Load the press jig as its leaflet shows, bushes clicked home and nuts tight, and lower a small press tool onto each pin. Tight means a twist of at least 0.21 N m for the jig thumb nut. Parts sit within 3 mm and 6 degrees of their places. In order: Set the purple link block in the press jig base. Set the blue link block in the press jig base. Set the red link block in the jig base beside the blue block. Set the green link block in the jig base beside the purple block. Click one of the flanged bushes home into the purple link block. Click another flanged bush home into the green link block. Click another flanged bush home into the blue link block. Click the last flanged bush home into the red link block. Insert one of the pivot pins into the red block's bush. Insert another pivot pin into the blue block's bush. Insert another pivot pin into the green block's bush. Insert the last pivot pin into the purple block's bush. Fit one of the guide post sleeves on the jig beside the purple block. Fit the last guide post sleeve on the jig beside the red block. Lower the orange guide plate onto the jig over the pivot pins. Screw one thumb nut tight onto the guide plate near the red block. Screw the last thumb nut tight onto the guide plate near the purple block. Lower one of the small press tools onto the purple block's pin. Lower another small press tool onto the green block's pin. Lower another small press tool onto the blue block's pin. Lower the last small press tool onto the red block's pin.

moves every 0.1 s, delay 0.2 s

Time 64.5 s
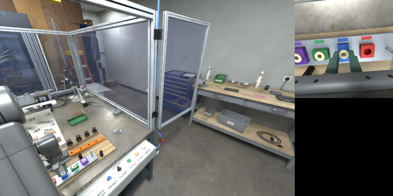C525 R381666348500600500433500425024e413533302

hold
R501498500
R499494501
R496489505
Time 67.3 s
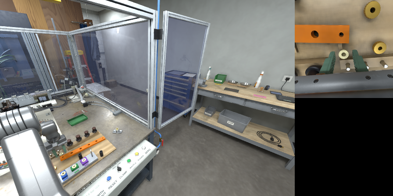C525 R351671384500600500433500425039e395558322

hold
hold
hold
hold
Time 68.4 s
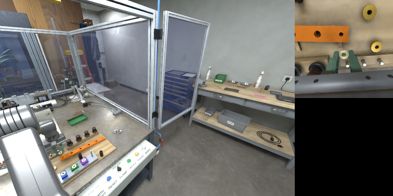C525 R352664381500600501433500425022e399551317

R521489453
R521493452
R521497452
R522498453
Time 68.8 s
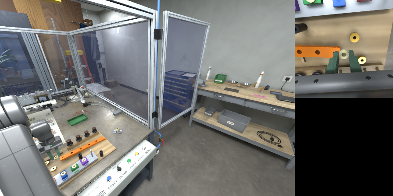C525 R360658363500600501433501425022e406539306

R521500456
R518502460
R513504471
R508504483
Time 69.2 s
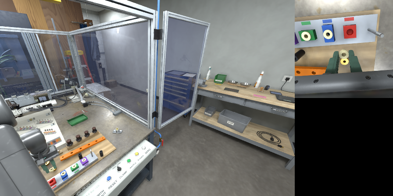C525 R369658344500600501433501425022e412531295

R504503492
hold
hold
hold
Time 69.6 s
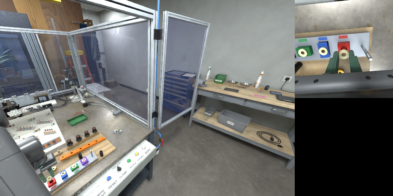C525 R372659337500600500433501425022e413530293

R501504500
R501508500
R501508500
R501506500500500501500
R501506499
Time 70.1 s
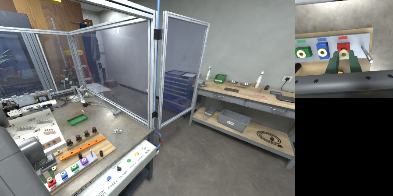C525 R372662338500600500433500425022e411531294

R500506499
R500507499
R501507500
R501507500
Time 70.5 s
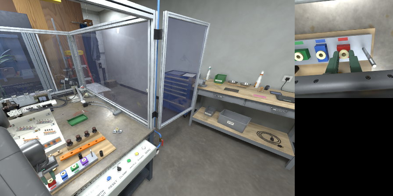C525 R372664338500600500433500425022e409533295

R501507500
hold
hold
R501503500
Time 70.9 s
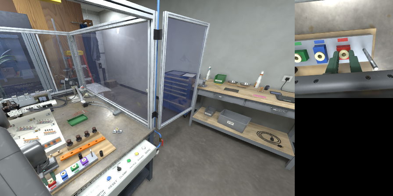C525 R371666338499600500433500425022e409533296

R501500500
R501498500
R501496500
R501495499
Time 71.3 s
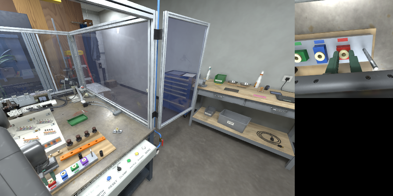C525 R372665338500600500433500425022e409533296

hold
hold
hold
R501501500
R501503500
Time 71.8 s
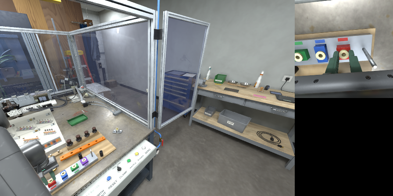C525 R372664338500600500433500425022e410532295

R500503500
R500502499500500500515
R501501499500500500510
hold
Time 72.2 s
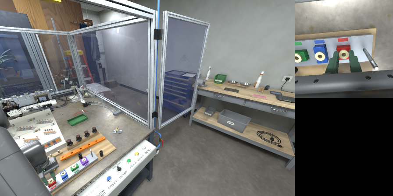C525 R372665338500600500433500425022e409533296

hold
hold
hold
R500499500
R499494500
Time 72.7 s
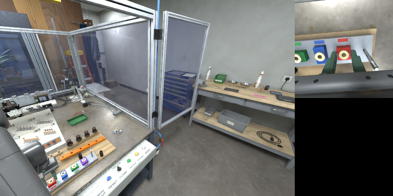C525 R372666338500600500433500425032e409533296

R496489502
R483488509
R470490516
R461494521
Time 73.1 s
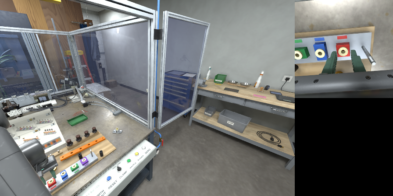C525 R368662339500600500433500425032e409533296

R457496524500500500493
R455497525
R455498524
R456499524
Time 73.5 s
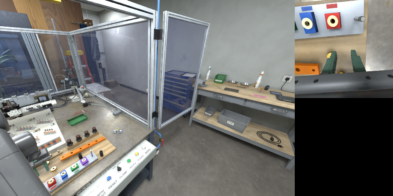C525 R350660349500600500433500425032e400541300

R456501524
R459502523
R463503520
R474504514
